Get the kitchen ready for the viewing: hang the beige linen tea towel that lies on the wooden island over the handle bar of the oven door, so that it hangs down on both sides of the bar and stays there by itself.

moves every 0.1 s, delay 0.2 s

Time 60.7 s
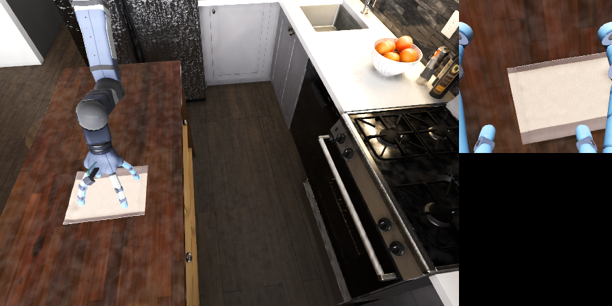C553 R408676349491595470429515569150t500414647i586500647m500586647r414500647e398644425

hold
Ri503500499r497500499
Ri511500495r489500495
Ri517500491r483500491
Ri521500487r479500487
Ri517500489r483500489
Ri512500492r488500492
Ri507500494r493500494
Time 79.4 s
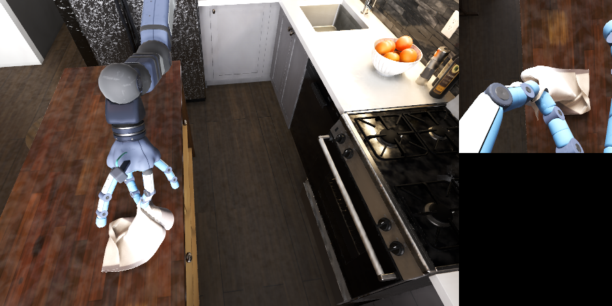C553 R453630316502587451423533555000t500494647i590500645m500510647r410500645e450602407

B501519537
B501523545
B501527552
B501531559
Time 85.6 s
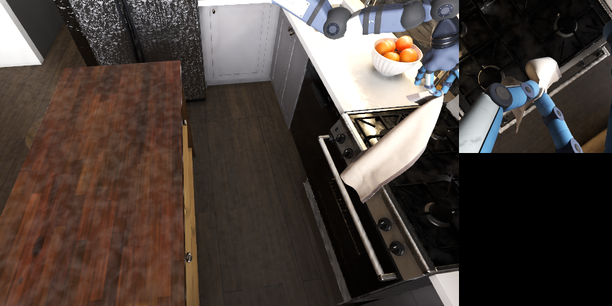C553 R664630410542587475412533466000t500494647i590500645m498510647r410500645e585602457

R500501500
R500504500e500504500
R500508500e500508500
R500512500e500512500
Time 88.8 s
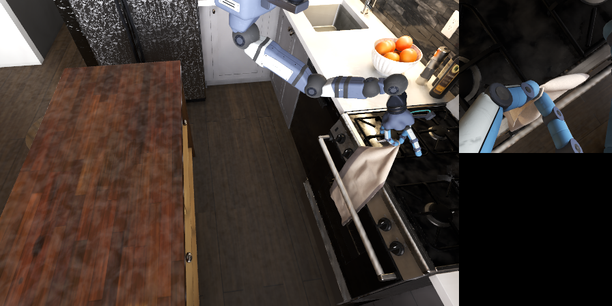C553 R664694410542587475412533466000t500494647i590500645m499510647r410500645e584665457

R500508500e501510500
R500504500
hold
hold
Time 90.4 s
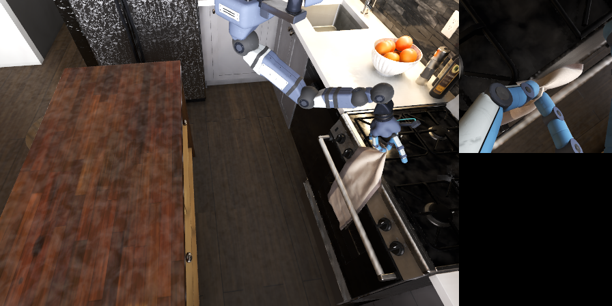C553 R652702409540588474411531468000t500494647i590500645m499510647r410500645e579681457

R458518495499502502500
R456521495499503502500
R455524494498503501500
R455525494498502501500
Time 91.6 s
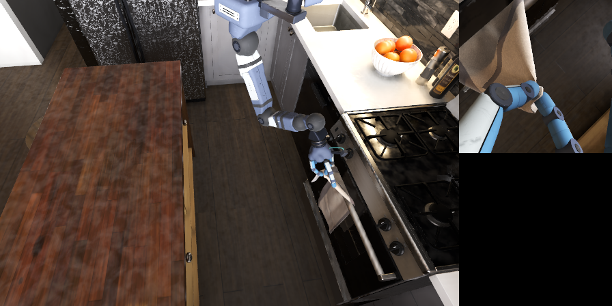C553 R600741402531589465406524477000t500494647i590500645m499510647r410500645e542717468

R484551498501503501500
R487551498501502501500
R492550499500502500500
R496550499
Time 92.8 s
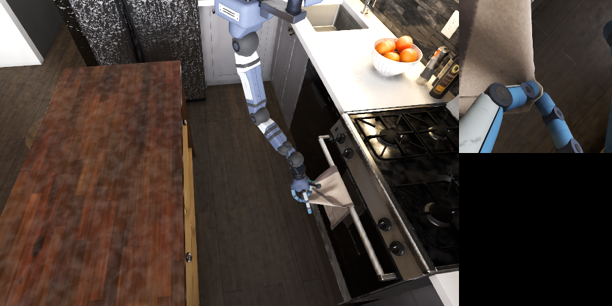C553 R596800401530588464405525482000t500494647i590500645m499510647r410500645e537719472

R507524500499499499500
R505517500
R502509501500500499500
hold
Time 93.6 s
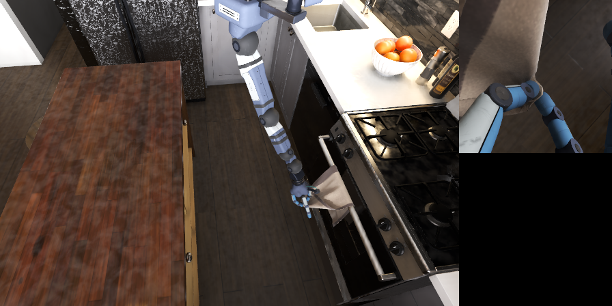C553 R599812402532587463405527481000t500494647i590500645m499510647r410500645e546713463

Rt500512492i501500500m501482489r499500500
Rt500497497i510500495m501497495r491500495
Rt500478500i517500491m501517500r483500491
Rt500468501i514500492m501528501r482500489
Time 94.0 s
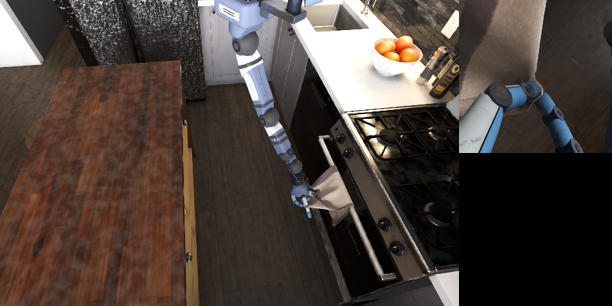C553 R599812402532587463405527481000t500494647i591500645m499510646r409500645e546713463

Rt500472501i513500491m501529502r487500491
Ri508500493m500517501r493500494
Rt500496499i509500493m500507500
Rr495500496
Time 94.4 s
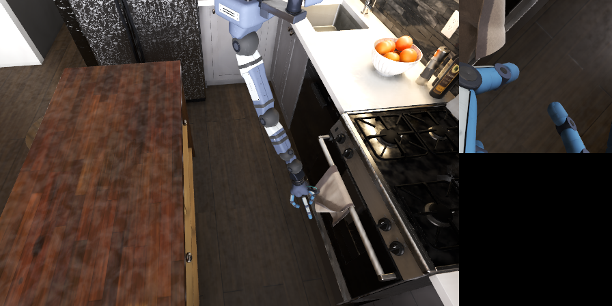C553 R599812402532587463405527481058t500462647i609500634m500536646r393500636e546713463

R497499500r496500497
R489497499500500501500r496500497
R479494499499501502500r496500496
R470490499499501503500
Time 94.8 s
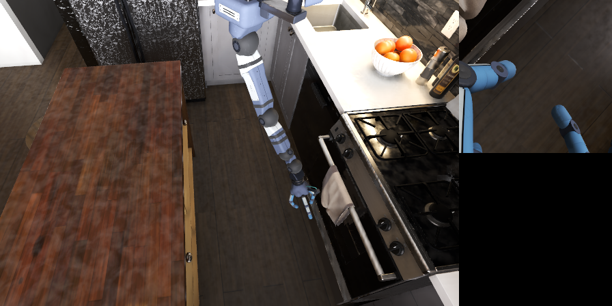C553 R597811401531588463405526481060t500462646i615500629m500538647r389500632e543715465

R463487499499501504500r496500496
R459485498499501504500r498500498
R459486498499501504500
R463488498499501504500
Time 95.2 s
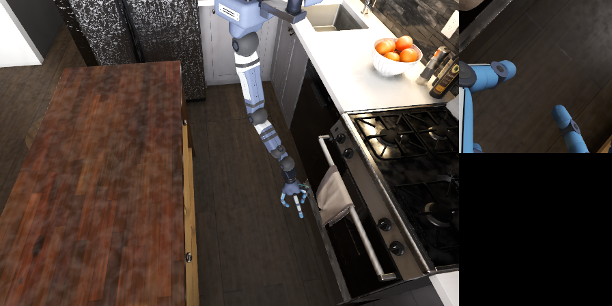C553 R581806401526588462404521483060t500462646i615500629m500538647r389500633e531722475

R470490498499501504500
R479493499499501503500r495500496
R487495499
Rr497500497
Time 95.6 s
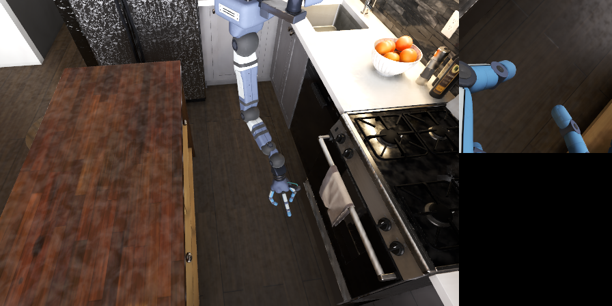C553 R568801400521589460403516483060t500462646i615500629m500538647r390500633e524724482

Rr497500497
R501500500r497500497
R500500500
hold
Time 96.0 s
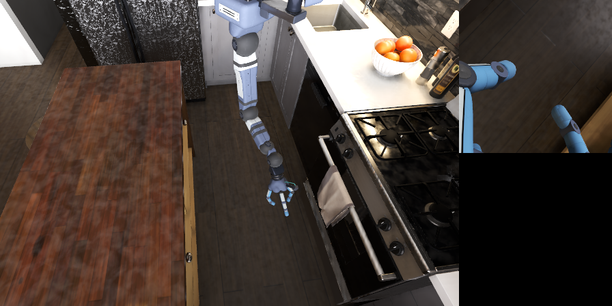C553 R566801400521589460403516484060t500462646i615500629m500538647r389500632e524725482

hold
Rr496500496
hold
hold
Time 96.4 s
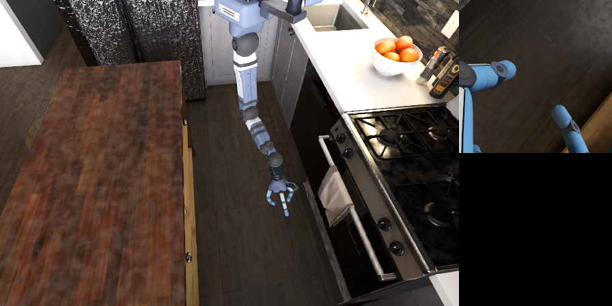C553 R566801400521589460403516484060t500462646i615500629m500538647r388500632e524725482

hold
hold
hold
hold
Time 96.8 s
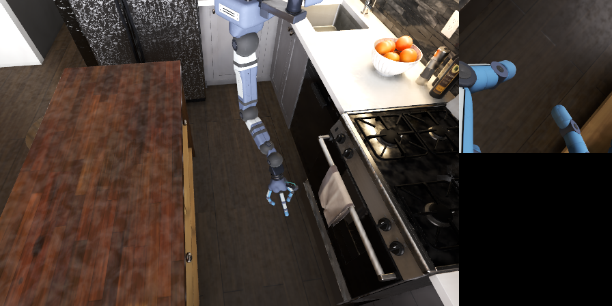C553 R566801400521589460403516484060t500462646i615500629m500538647r388500631e524725482

hold
hold
hold
hold
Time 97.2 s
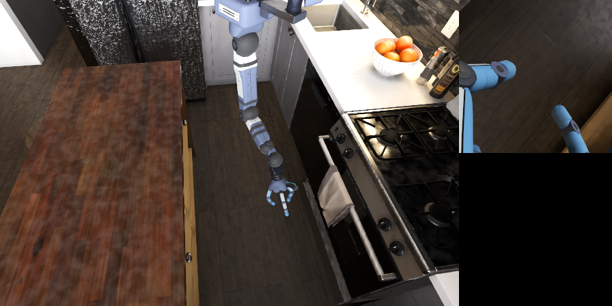C553 R566801400521589460403516484060t500462646i615500629m500538647r388500631e524725482

hold
hold
hold
hold
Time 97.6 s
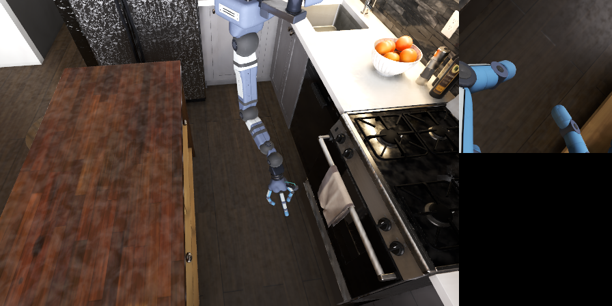C553 R566801400521589460403516484060t500462646i615500629m500538647r388500631e524725482

hold
hold
hold
hold
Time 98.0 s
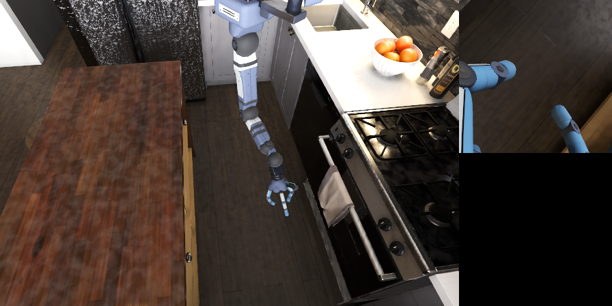C553 R566801400521589460403516484060t500462646i615500629m500538647r388500631e524725482

done
